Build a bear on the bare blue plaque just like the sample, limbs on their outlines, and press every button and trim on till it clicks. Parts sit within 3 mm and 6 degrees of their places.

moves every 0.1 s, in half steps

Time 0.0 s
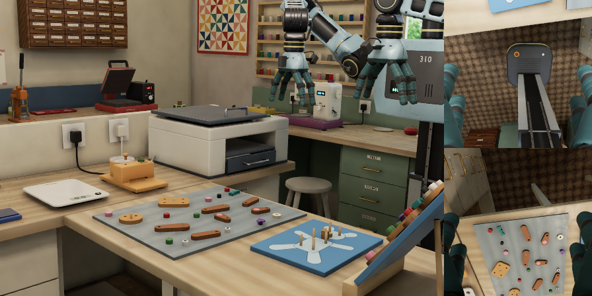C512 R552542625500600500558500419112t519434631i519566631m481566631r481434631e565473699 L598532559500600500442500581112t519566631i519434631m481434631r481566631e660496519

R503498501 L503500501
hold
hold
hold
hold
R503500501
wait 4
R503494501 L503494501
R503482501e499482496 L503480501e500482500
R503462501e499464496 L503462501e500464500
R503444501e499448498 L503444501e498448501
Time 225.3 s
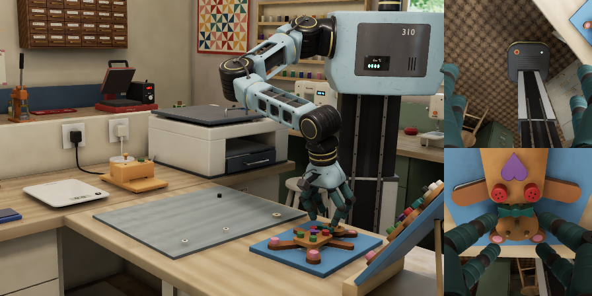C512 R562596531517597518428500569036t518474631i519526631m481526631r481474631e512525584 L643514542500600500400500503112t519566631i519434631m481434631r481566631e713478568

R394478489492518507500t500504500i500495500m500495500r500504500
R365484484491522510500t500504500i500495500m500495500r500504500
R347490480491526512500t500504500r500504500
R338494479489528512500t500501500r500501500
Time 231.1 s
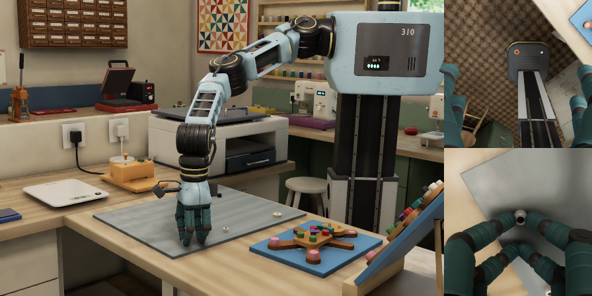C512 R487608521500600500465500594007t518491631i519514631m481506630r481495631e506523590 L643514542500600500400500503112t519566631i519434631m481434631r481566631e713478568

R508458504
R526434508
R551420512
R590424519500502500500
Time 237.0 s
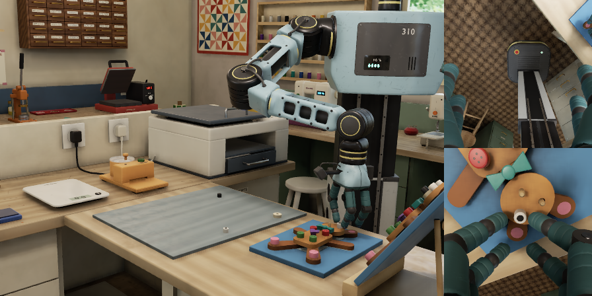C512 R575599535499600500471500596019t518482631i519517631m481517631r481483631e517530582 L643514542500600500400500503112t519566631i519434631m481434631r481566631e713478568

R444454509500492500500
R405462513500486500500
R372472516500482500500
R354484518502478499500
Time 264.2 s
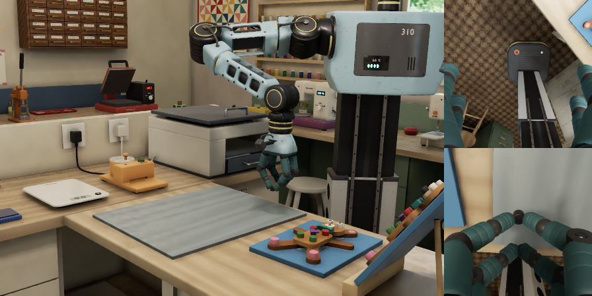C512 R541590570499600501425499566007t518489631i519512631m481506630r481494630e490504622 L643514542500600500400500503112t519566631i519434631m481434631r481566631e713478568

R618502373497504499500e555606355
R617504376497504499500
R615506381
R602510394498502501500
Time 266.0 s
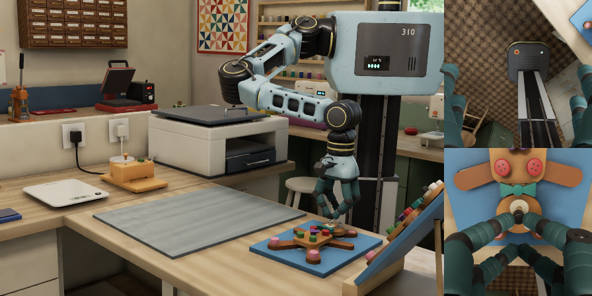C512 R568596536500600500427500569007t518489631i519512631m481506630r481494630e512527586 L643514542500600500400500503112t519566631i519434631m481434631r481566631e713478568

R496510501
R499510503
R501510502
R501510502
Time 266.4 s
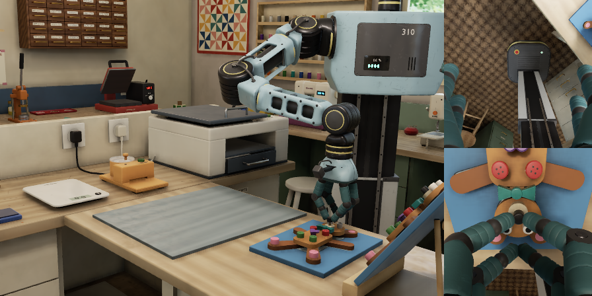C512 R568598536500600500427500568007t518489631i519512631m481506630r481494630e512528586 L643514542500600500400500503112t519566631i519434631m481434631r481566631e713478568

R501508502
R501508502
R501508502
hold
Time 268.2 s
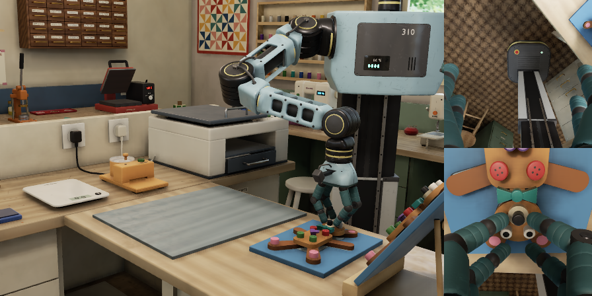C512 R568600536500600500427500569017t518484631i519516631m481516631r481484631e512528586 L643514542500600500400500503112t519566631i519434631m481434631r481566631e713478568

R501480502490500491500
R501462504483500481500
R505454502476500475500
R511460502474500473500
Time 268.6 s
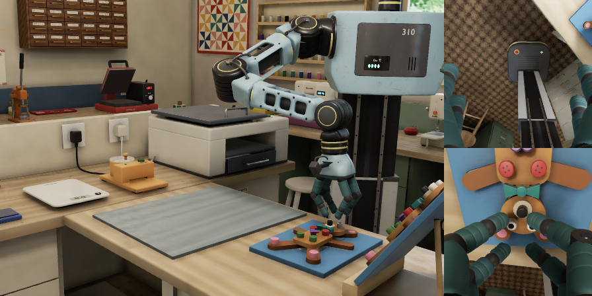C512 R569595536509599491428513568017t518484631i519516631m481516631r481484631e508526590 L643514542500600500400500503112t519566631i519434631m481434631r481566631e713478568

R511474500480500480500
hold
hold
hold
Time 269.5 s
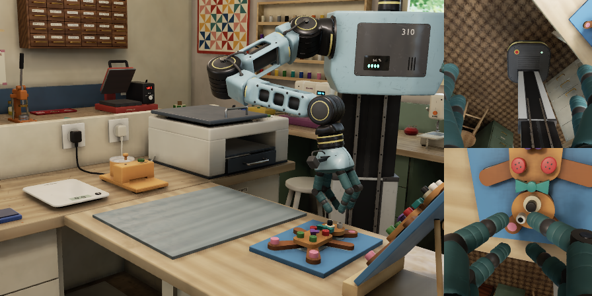C512 R570592536516597484429523567016t518484631i519516631m481516631r481484631e504525594 L643514542500600500400500503112t519566631i519434631m481434631r481566631e713478568

Rt500541493i500496508m500496507r500505507
Rt500547484i500499507m500494506r500506506
Ri500495503m500495504
Ri500491500
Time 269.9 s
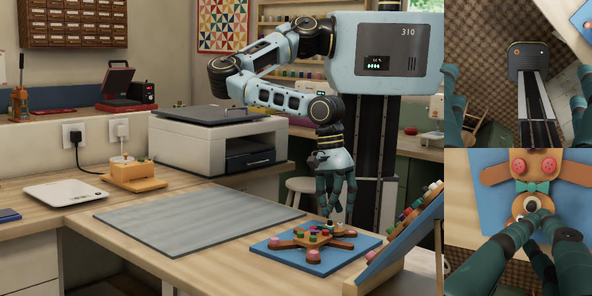C512 R570592536516597484429523567000t518518630i519528641m481512639r481488639e505525594 L643514542500600500400500503112t519566631i519434631m481434631r481566631e713478568

Rt500515489i500487500m500497500r500503500
Rt498509493i500485498m500498497r500502498
Rt492497499i500479490m500499490r500501490
Rt488488502i500481477m500502476r500500478
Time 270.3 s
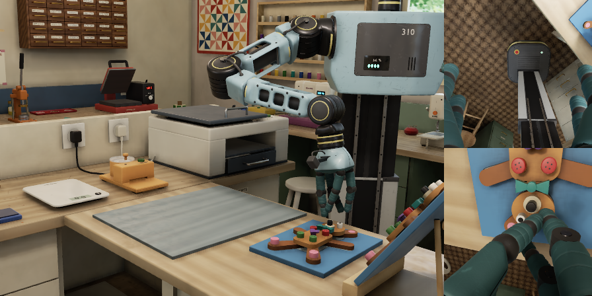C512 R570592536516597484429523567000t516517630i519527641m481508637r481492637e505525594 L643514542500600500400500503112t519566631i519434631m481434631r481566631e713478568

Rt486483501i500487468m500501470r500496470
Rt490485501i500493471m500505474r500495475
Rt495493499i500498483
Rt498497500i500502495
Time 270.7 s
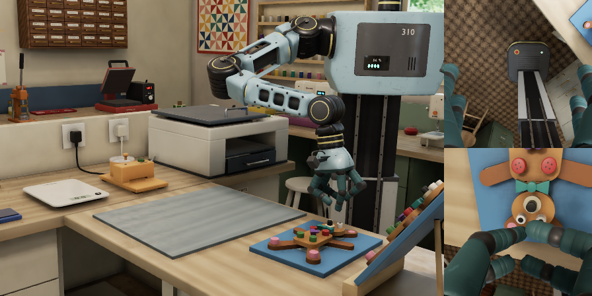C512 R570592536516597484429523567000t503501631i519514611m481511608r481489609e505525594 L643514542500600500400500503112t519566631i519434631m481434631r481566631e713478568

Rt499500500i500501497r500499497
R501502504i500499497
R501522504i500499496
R503542503t499501500i500498497
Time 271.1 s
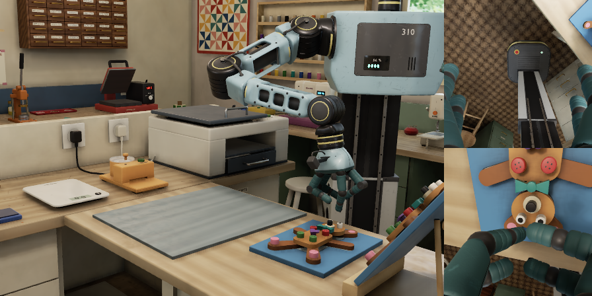C512 R570593536516597484429523567000t502501631i519514607m481513606r481488606e505525594 L643514542500600500400500503112t519566631i519434631m481434631r481566631e713478568

R503550503
R501544502t499500501
R501534502t499499501
R499528503
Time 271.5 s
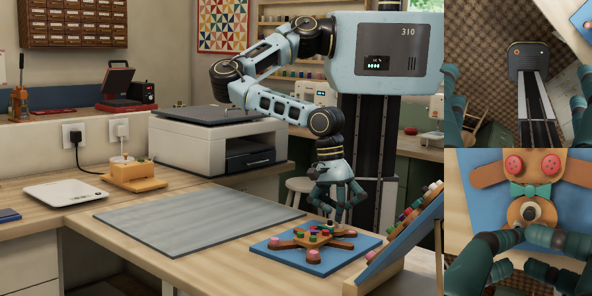C512 R570599536517597484429523567000t501503631i519513606m481513606r481488606e506527594 L643514542500600500400500503112t519566631i519434631m481434631r481566631e713478568

R499528503
hold
Rt500496502
Rt500495502
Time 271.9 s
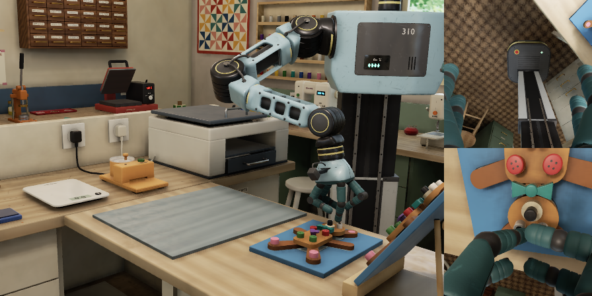C512 R571599535517597483429524566000t501505630i519513606m481513606r481488606e506528594 L643514543500600500400500503112t519566631i519434631m481434631r481566631e713478567

Rt500494503
Rt500493503
R498526505
R497512503t500492503
R497496503t500492504
R492482501t500492503
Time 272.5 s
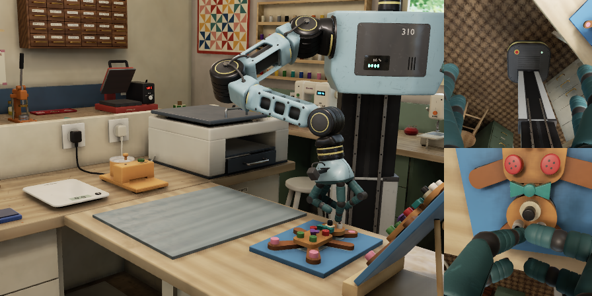C512 R570599536516597484429523567000t501502631i519513606m481513606r481488606e506528594 L643514543500600500400500503112t519566631i519434631m481434631r481566631e713478567

R487472498t500492503
R475470496t500496501
R464478496t500503499
R469494496t500505498
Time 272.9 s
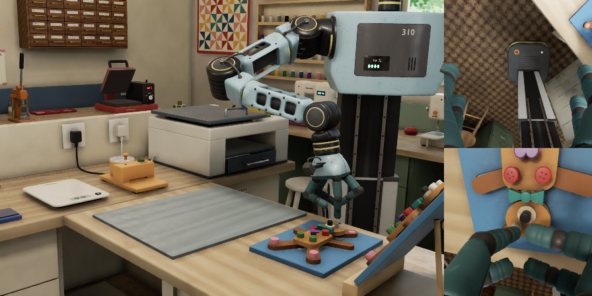C512 R567595535516597484429523567001t501496634i519513606m481513606r481488606e504525595 L643514542500600500400500503112t519566631i519434631m481434631r481566631e713478568

R480506499
R493518498
R498524501
R501528502
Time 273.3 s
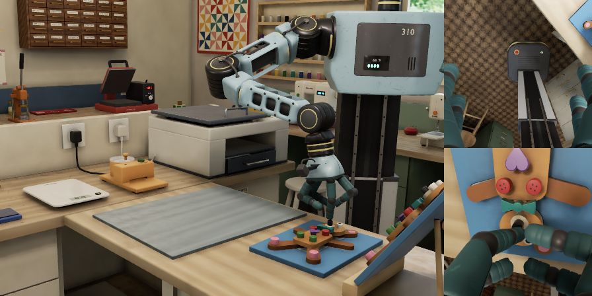C512 R564597534517597484429523567000t501501632i519513606m481513606r481488606e503525596 L643514542500600500400500503112t519566631i519434631m481434631r481566631e713478568

R499530504
R499532504t500500501
R497530503
hold
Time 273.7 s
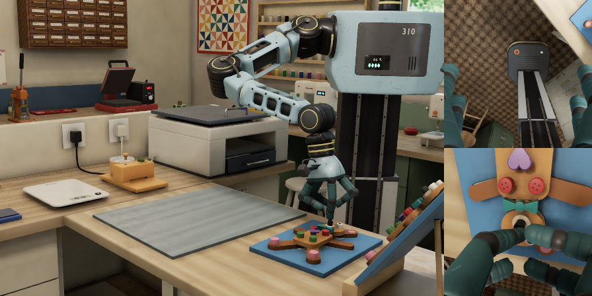C512 R565597534517597483429524566000t501502632i519513606m481513606r481488606e504525596 L644514543500600500400500503112t519566631i519434631m481434631r481566631e713478567

Rt500498501
hold
Rt500497501
R495526504
R495512504t500496502
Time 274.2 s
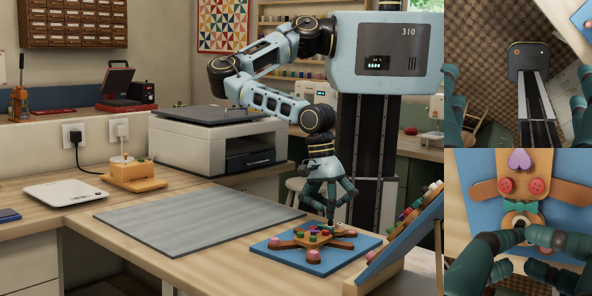C512 R565597534517597483429524566000t501502632i519513606m481513606r481488606e504525596 L644514543500600500400500503112t519566631i519434631m481434631r481566631e713478567

R495498504
R493490498
R491486493
R483486483t500498501
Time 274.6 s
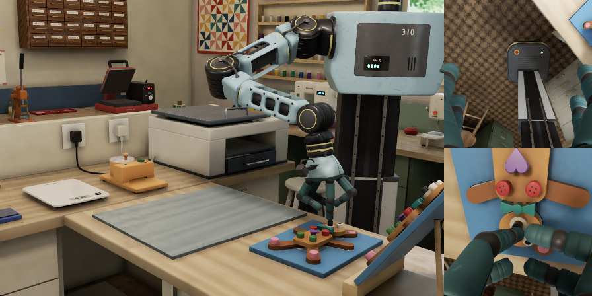C512 R564596534516597484429523567000t501499633i519513606m481513606r481488606e503525596 L643514542500600501400500503112t519566631i519434631m481434631r481566631e712478567

R479492478t500501499
R481506483t500502499
R488522489
R495532498
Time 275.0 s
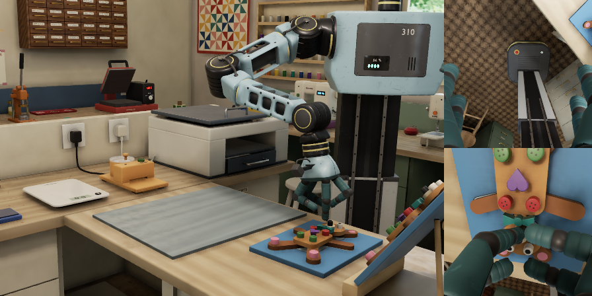C512 R561597531516597485429522567000t501500633i519513606m481513606r481488606e503525596 L643514542500600500400500503112t519566631i519434631m481434631r481566631e713478568

R500534500
R501530502
R501532502
R499532503
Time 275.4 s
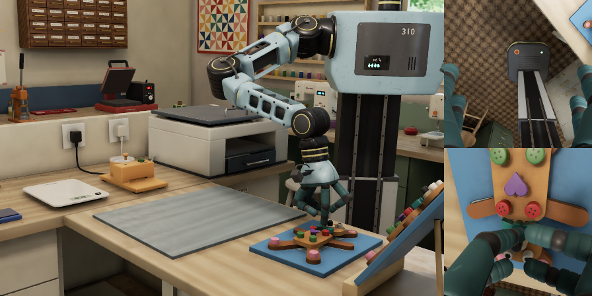C512 R561599530517597483429524566000t501502632i519513606m481513606r481488606e504526596 L643514543500600500400500503112t519566631i519434631m481434631r481566631e713478568

hold
Rt500497501
hold
Rt500495502
hold
R496528506
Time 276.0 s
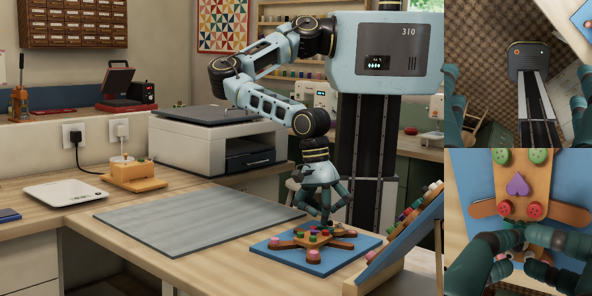C512 R561599530517597483429524566000t501503631i519513606m481513606r481488606e504526596 L644514543500600500400500503112t519566631i519434631m481434631r481566631e713478567

R498514505
R497496503t500495502
R497484497t500495502
R497474486t500495502
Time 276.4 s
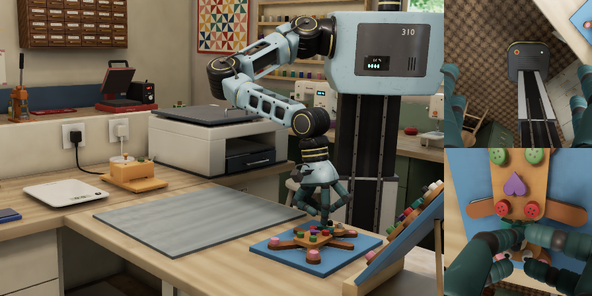C512 R560599530516597484429523567000t501500632i519513606m481513606r481488606e504526596 L643514542500600500400500503112t519566631i519434631m481434631r481566631e712478567

R498472471t500498501
R497480463t500502499e514494474
R499500468t500503499
R499518479t500503499
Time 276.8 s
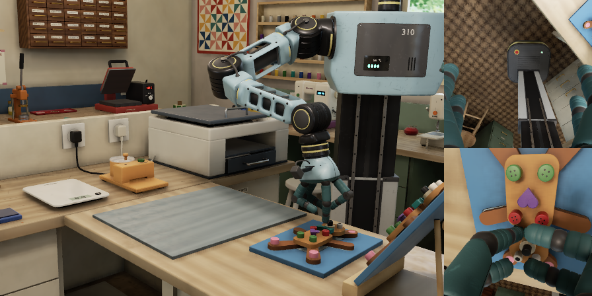C512 R560596525516597485429523567000t501499633i519513606m481513606r481488606e505525593 L643514542500600500400500503112t519566631i519434631m481434631r481566631e713478568

R499530492
R499532498
R501530502
R499532504
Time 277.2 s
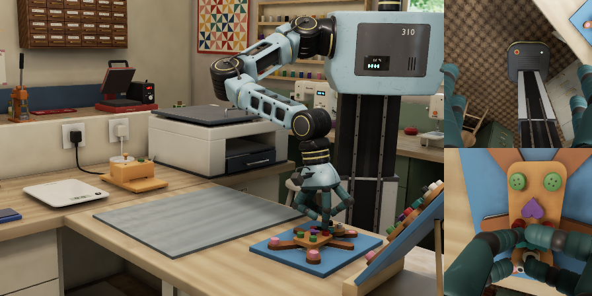C512 R560599523517597484429523567000t501502632i519513606m481513606r481488606e507526592 L643514543500600500400500503112t519566631i519434631m481434631r481566631e713478568

R498532505
R498532505t500498501
hold
hold
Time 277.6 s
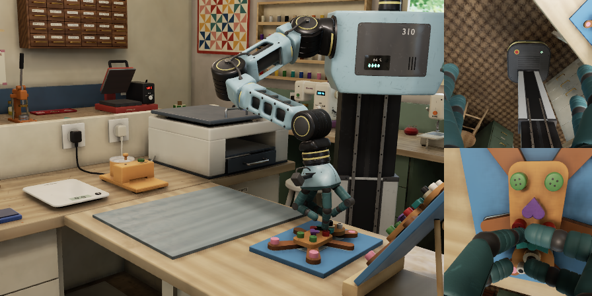C512 R560599523517597483429524566000t501502631i519513606m481513606r481488606e507526592 L644514543500600500400500503112t519566631i519434631m481434631r481566631e713478567

hold
R498514505t500497502
R496498506t500496502
R491488503
R485482499
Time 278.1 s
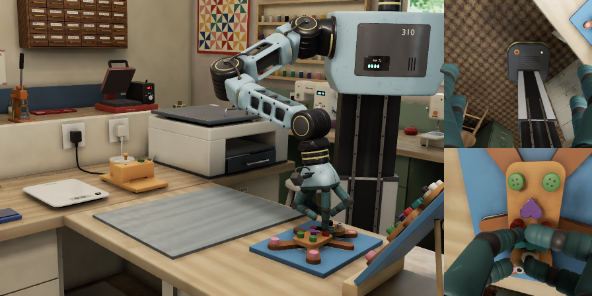C512 R559599523516597484429523567000t501500633i519513606m481513606r481488606e506526592 L643514542500600500400500503112t519566631i519434631m481434631r481566631e712478567

R468482494
R455486493t500501499
R460496495t500502499
R475506496
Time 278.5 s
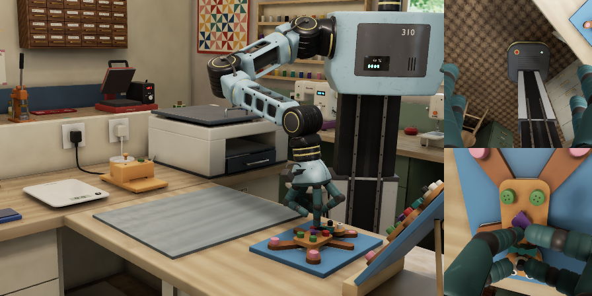C512 R554597522516597484429523567000t501500633i519513606m481513606r481488606e504524593 L643514542500600500400500503112t519566631i519434631m481434631r481566631e713478568

R491518499
R498526501
R501530502
R501532504
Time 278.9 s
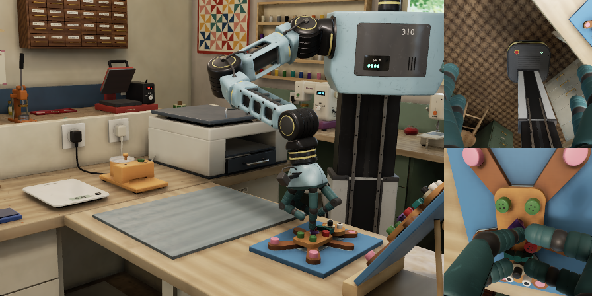C512 R553598521517597484429523567000t501502632i519513606m481513606r481488606e505525593 L643514542500600500400500503112t519566631i519434631m481434631r481566631e713478568

R499532504
Rt500498501
Rt500497501
hold
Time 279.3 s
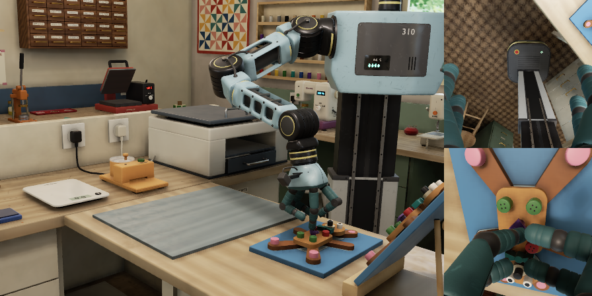C512 R553599521517597483429524566000t501503631i519513606m481513606r481488606e505525593 L644514543500600500400500503112t519566631i519434631m481434631r481566631e713478567

Rt500496502
Rt500497502
R498528505
R498514505t500495502
R498498505
R497492499t500494502
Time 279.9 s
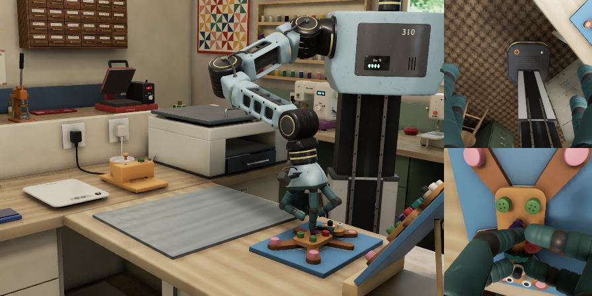C512 R553598522516597484429523567000t501501632i519513606m481513606r481488606e505525593 L643514543500600500400500503112t519566631i519434631m481434631r481566631e713478567

R498486488
R496486470
R495488457t500501500
R495498463t500503499
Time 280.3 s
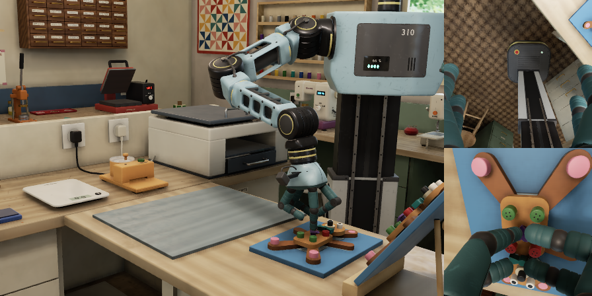C512 R552597518516597485429522567000t501497633i519513606m481513606r481488606e506525591 L643514542500600500400500503112t519566631i519434631m481434631r481566631e713478568

R498508477
R499520490t500502499
R499526498
R501530502t500501500
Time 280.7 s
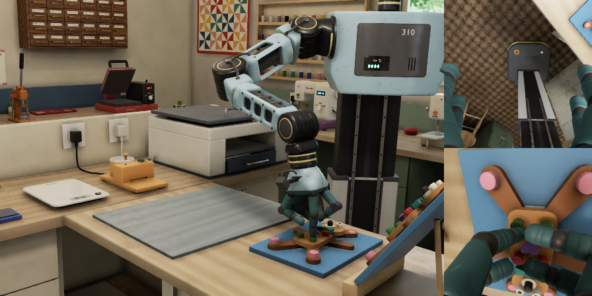C512 R551599514517597484429523567000t501501632i519513606m481513606r481488606e508526589 L643514542500600500400500503112t519566631i519434631m481434631r481566631e713478568

R498534505
hold
hold
R497532503
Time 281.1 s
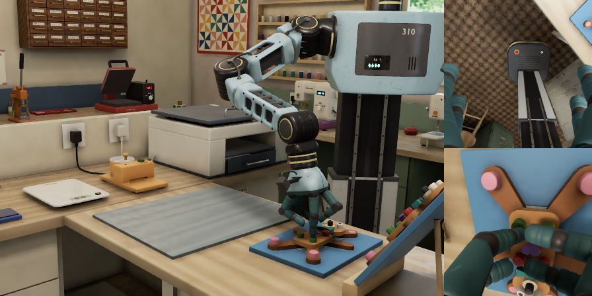C512 R552599514517597483429524566000t501501632i519513606m481513606r481488606e509526589 L644514543500600500400500503112t519566631i519434631m481434631r481566631e713478567

Rt500499501
Rt500498501
R496532506
R496530506
R496514506t500497501
R495498504t500497502
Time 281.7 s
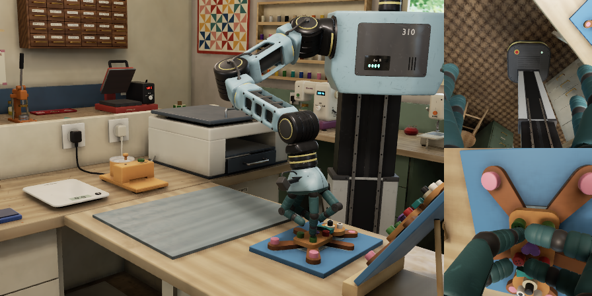C512 R551599514517597483429524566000t501501632i519513606m481513606r481488606e509526589 L644514543500600500400500503112t519566631i519434631m481434631r481566631e713478567

R497490497
R496486489t500498501
R496486472t500497501
R495488455t500500499
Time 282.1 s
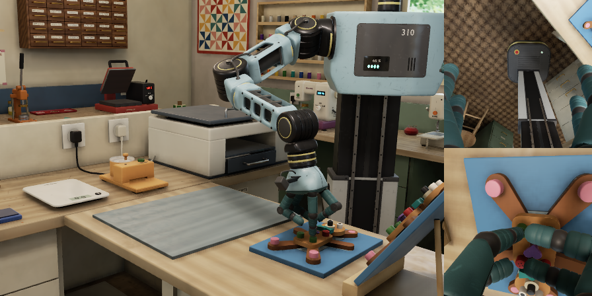C512 R550598511516597485429523567000t501498633i519513606m481513606r481488606e509526588 L643514542500600500400500503112t519566631i519434631m481434631r481566631e713478568

R494492436t500502499
R492498429
R493512443
R497526467
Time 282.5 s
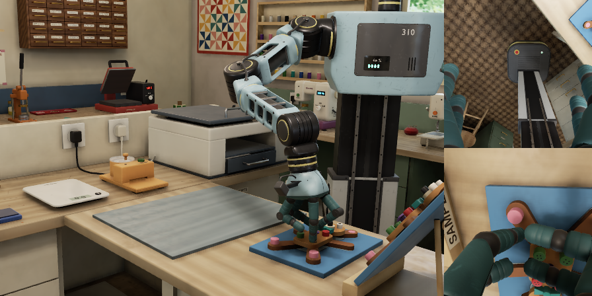C512 R549598501517597485429522567000t501500632i519513606m481513606r481488606e516526581 L643514542500600500400500503112t519566631i519434631m481434631r481566631e713478568

R500534487
R500536500
R499534503
R499534504
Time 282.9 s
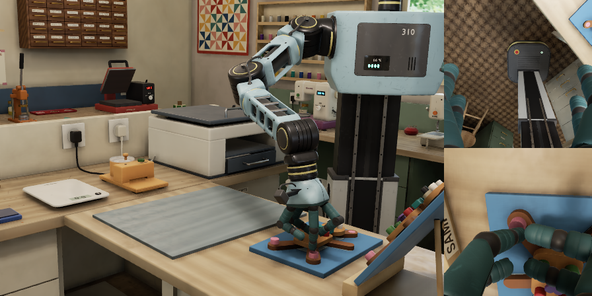C512 R549601500517597484429523567000t501501632i519513606m481513606r481488606e519528580 L643514543500600500400500503112t519566631i519434631m481434631r481566631e713478568

R499534504
hold
Rt500498501
hold
Rt500496501
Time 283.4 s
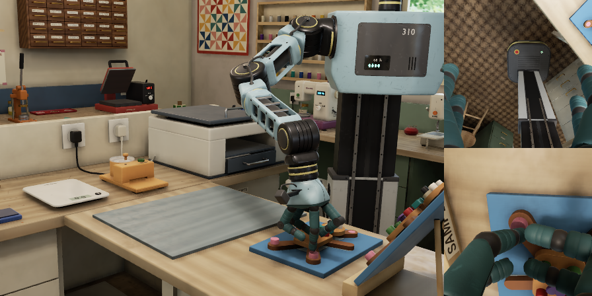C512 R550602500517597483429524566000t501502631i519513606m481513606r481488606e519528579 L644514543500600500400500503112t519566631i519434631m481434631r481566631e713478567

Rt500496502
R496530506
R496514506
R496498506t500495502
R493490509
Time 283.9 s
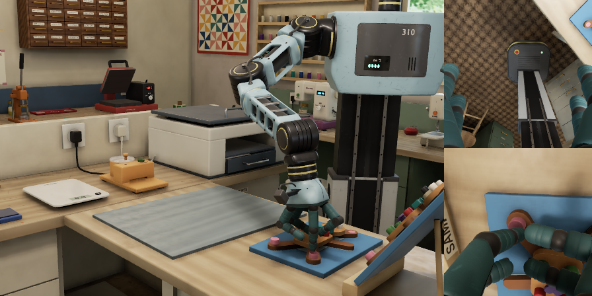C512 R549601500516597484429523567000t501500633i519513606m481513606r481488606e519528580 L643514542500600500400500503112t519566631i519434631m481434631r481566631e713478567

R488486515
R474484528
R459486546t500501500
R443492561t500502499
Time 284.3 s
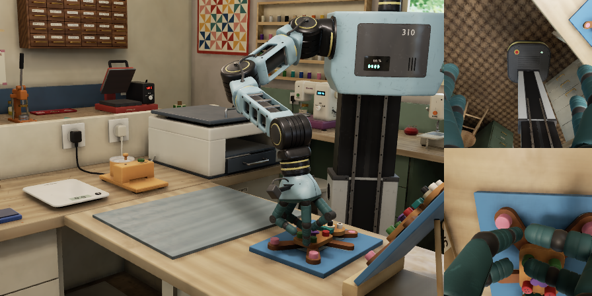C512 R545600504516597484429523567000t501498633i519513606m481513606r481488606e514527583 L643514542500600500400500503112t519566631i519434631m481434631r481566631e713478568

R432498567t500503499
R427500569
R428502566
R448504550
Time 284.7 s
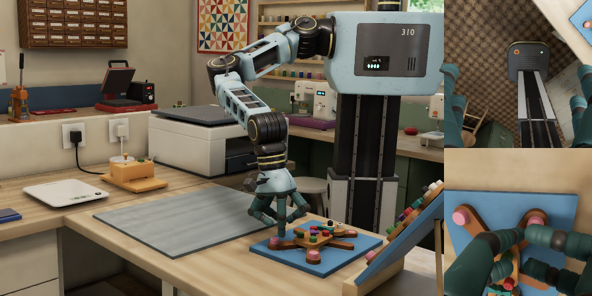C512 R533600515516597484429523567000t501501632i519513606m481513606r481488606e505524593 L643514542500600500400500503112t519566631i519434631m481434631r481566631e713478568

R470508530
R490518514
R499526504
R503530503
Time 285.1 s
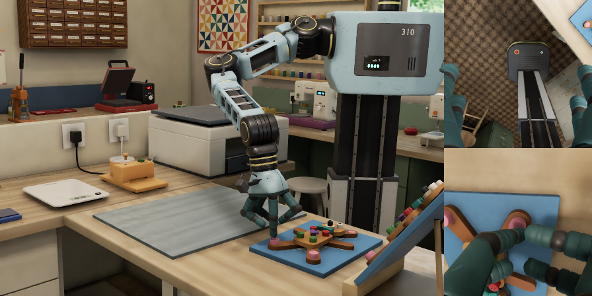C512 R531601517517597484429523567000t501502632i519513606m481513606r481488606e503523596 L643514542500600500400500503112t519566631i519434631m481434631r481566631e713478568

R501534504
R501534504t500498501
Rt500497501
Rt500496501
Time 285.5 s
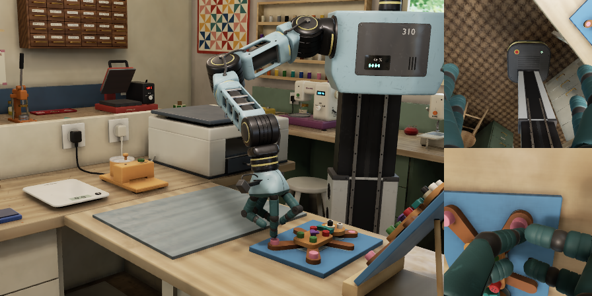C512 R531602517516597483429524566000t501503631i519513606m481513606r481488606e503524596 L644514543500600500400500503112t519566631i519434631m481434631r481566631e713478567

hold
R498534505t500495502
Rt500496502
R498530505
R498514505t500496502
R498496505
R505480507t500495502
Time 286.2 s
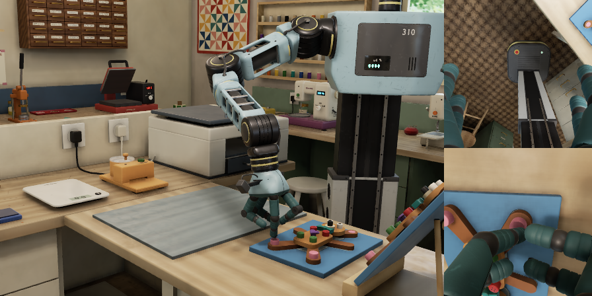C512 R531602517516597483429523567000t502502631i519513606m481513606r481488606e503524596 L643514543500600500400500503112t519566631i519434631m481434631r481566631e713478567

R515466507t500495502
R536464511
R553474517t500501500
R571488519t500503499
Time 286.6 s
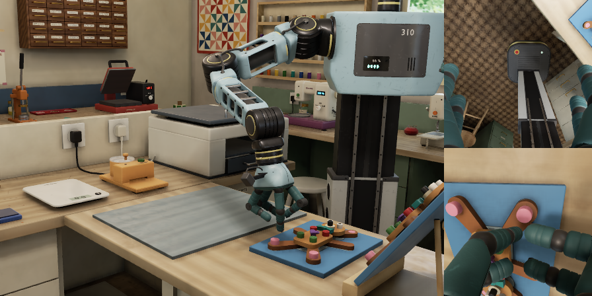C512 R535597518516597484429523567000t501497633i519513606m481513606r481488606e502522597 L643514542500600500400500503112t519566631i519434631m481434631r481566631e713478568

R576496517
R560504513
R535510509
R515518505
